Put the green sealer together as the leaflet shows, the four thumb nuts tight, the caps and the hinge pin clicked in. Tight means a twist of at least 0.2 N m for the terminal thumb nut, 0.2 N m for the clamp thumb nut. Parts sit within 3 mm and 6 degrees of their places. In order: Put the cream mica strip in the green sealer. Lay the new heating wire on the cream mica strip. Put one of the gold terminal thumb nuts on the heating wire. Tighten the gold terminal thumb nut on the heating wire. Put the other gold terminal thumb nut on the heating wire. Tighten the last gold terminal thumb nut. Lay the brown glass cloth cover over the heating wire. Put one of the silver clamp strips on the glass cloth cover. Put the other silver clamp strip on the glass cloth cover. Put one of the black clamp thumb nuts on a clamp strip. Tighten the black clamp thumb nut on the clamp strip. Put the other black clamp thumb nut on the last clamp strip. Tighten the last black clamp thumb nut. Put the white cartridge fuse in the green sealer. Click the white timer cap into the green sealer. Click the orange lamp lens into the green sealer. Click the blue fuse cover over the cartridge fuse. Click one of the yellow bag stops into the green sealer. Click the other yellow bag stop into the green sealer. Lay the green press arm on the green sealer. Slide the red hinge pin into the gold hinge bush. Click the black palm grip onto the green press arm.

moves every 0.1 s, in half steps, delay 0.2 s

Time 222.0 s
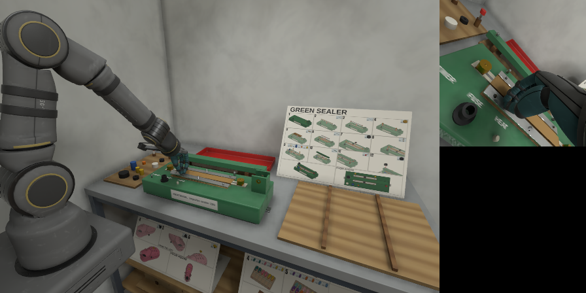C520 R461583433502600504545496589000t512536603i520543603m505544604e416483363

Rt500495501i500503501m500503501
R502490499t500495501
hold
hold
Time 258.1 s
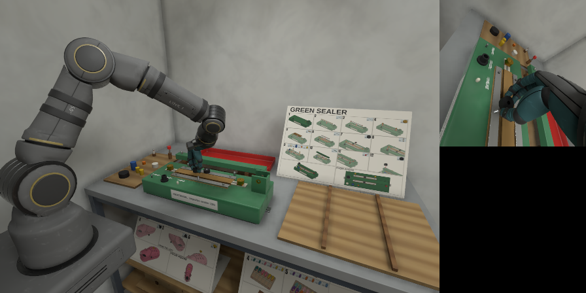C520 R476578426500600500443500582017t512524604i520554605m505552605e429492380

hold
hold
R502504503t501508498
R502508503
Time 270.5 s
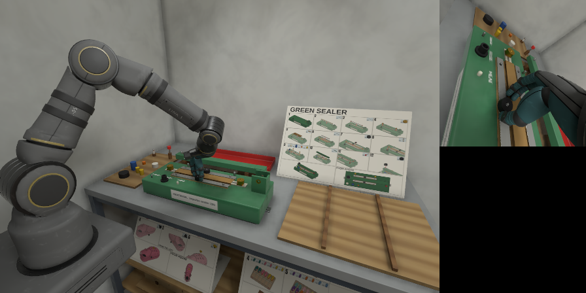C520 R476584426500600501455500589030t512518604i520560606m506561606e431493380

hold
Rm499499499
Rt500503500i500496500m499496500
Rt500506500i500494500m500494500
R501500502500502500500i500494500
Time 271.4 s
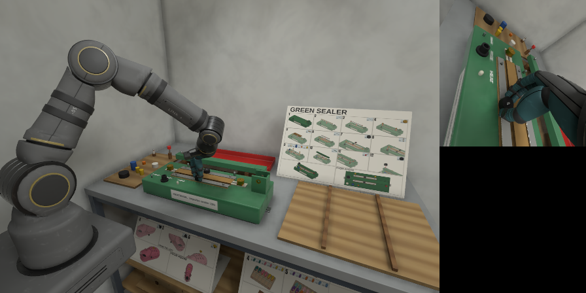C520 R477584425500600500456500590020t513522605i521555606m505555606e430493381

R502500499500522500500t501516496i498492497m500495497
R502500499500540500500t502524492i498489496m499492495
R502500499500574500500t503524492i498488496m499490495
R500498500500604500500t504522492
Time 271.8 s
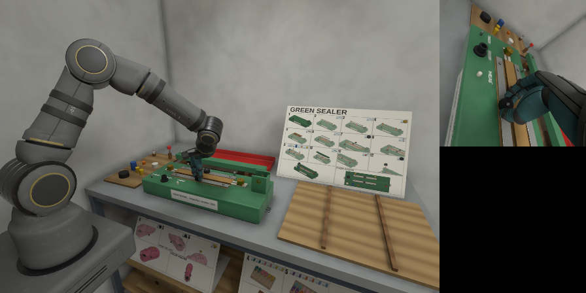C520 R477584426500600500461500592018t512523605i520553606m505553606e429493380

R500498500500624500500
R500500500500628500500m500492497
R500500500500614500500
R500500500500594500500
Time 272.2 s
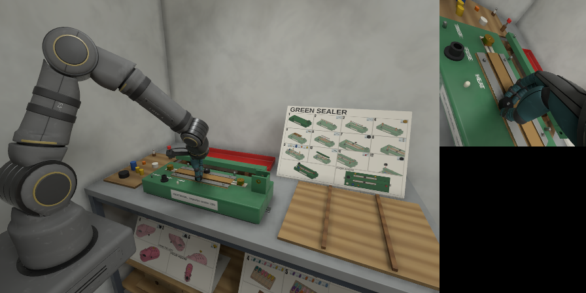C520 R477584425501600500510500600016t512524604i520553606m505552605e422487374

R500500500500576500500
R498502501500568500500
R498504501500566500500
R501502502500568500500e395534590
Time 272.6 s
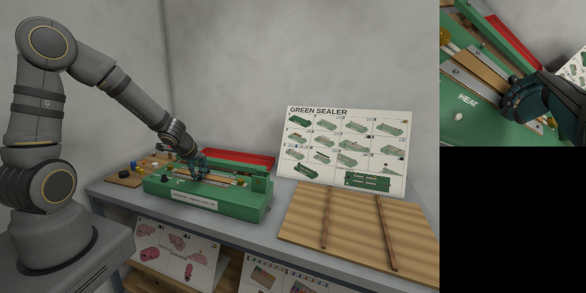C520 R477584425500600500563500577016t512525604i521554606m505553605e416484369

R503502501499570498500t508521493m500489495e376556604
R503500501499574498500e369580608
R503500501499592498500t511521493m499488495e360620616
R502500499499612498500
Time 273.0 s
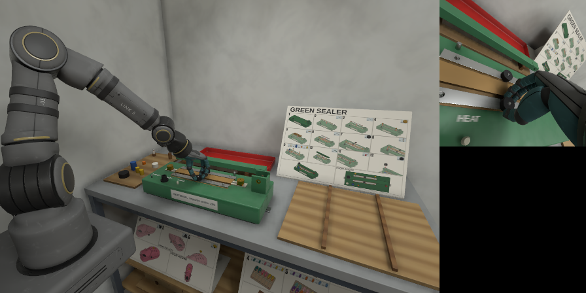C520 R476584425499600500587500548015t507526604i521551605m505554605e402488380

R502500499497628499500t513522492
R502500499497630499500
R500500500499596498500t515522492
R501500502
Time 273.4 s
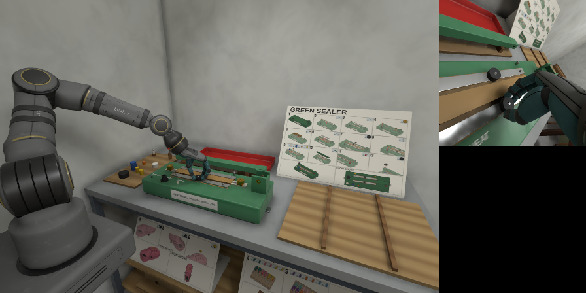C520 R477584425500600501600500494015t506525604i521552605m505553605e381510399

hold
R503500501498506501500t515522492i497488496
hold
hold
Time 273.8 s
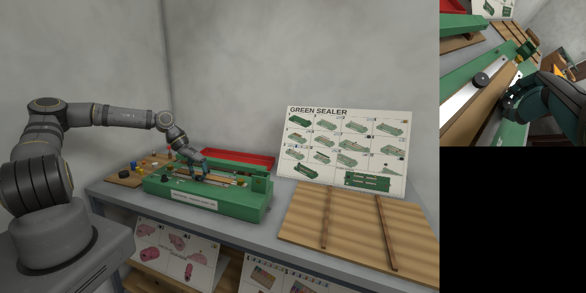C520 R476584425501600501589499454015t508525604i521552605m505553605e379524406

hold
R502500503500536500500
R502500503501572502500
R504500502501602502500t515522492i496487495
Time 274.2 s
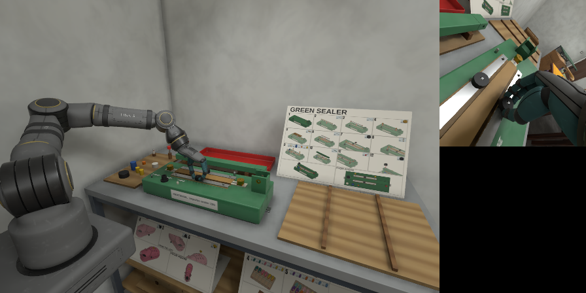C520 R476584425501600500589499454015t508525604i521552606m505552605e380525407

R504500502501606502500
R503500501498580501500
R501500497498546501500
Rt503518493i498490496m500487494
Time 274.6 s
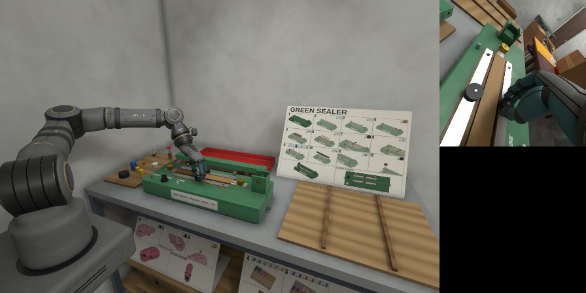C520 R477584426501600501559500420016t513525605i521552605m504554606e387531412

Rt492512495i499492497m500488495
Rt491506498
Rm500490496
R492498502501498502500t492502499i498495498m500492496
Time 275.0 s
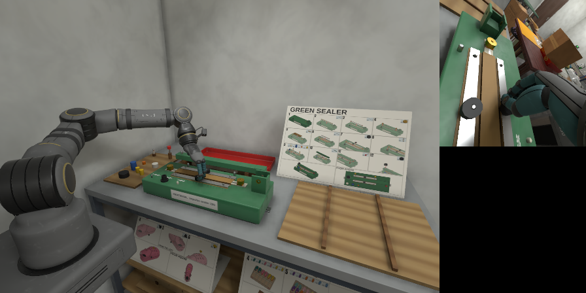C520 R478584425501600500542499409000t524541599i520547604m504551605e393533414

R492498502501496502500t490493503i499502500m501498499
R492498502501488502500t489481505i501510501m501506500
R492498502499478503500t491477505i501512501m501509500
R490500503499456503500t487474505i500510501m500509500
R490504503499430503500t487471505m500505500e442480477
R493508500498406501500t486474503e430466465
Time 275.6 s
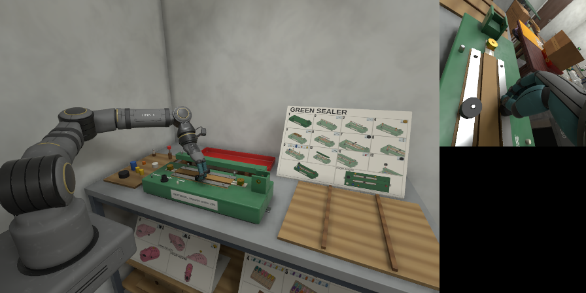C520 R478584425501600500546499411004t524539599i520555605m505556605e392532413

R499502498500394500500t491488500m500499500e434446456
R501500497500390500500t499502500
R501500497499390498500t502508500
R502500499499390498500t503508500
